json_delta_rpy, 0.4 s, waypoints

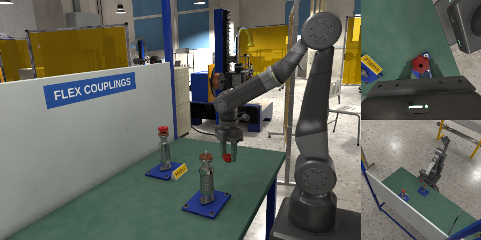R 366 -37 158, 0 -1 -100, -90 43 0, 44. Base. Camera 11 912 580, 50 -83 -26, -86 -50 -5

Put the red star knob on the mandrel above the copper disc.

{"arm": {"position": {"x": -3.6, "y": 66.6, "z": 75.1}, "rotation": {"roll": 0.2, "pitch": -0.2, "yaw": 34.4}, "grip": 0.31}, "base": {"forward": -0.1, "left": -0.1, "turn_left": 0.0}}
